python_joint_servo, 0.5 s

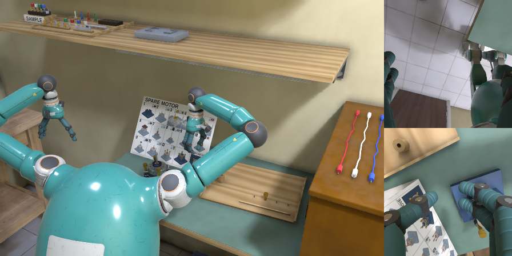R joints 147 84 -92 112 -57 97 91, 420 -225 1049, -4 2 -100, -84 54 5, 26, tips 0 -22 146, 12 21 147, -12 21 147. L joints 124 109 -53 121 -51 115 -37, 320 341 1095, 0 0 -100, 0 -100 0, 126, tips 0 75 145, 12 -74 147, -12 -74 147. Torso joints 376. Camera -834 -500 1815, 86 20 -46, 22 -98 0
right.servo_j([2.566, 1.474, -1.604, 1.961, -0.991, 1.691, 1.594])
right.gripper.move(0.026)
right.move_thumb(0.000, -0.022, 0.146)
right.move_index(0.012, 0.021, 0.147)
right.move_middle(-0.012, 0.021, 0.147)
left.servo_j([2.172, 1.901, -0.933, 2.119, -0.892, 2.013, -0.649])
left.gripper.move(0.126)
left.move_thumb(0.000, 0.075, 0.145)
left.move_index(0.012, -0.074, 0.147)
left.move_middle(-0.012, -0.074, 0.147)
torso.move(0.376)

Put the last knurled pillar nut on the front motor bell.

right.servo_j([2.416, 1.787, -1.613, 1.925, -1.150, 1.745, 1.276])
right.move_index(0.012, 0.020, 0.146)
left.servo_j([2.173, 1.900, -0.933, 2.119, -0.892, 2.015, -0.648])
